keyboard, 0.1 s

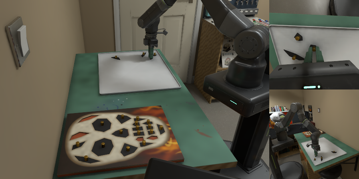R 99 547 1338, 0 100 0, 27 0 -96, 11. Base. Camera 571, 0 51 86, 100 0 0

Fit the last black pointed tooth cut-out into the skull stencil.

> r7 s3 x11
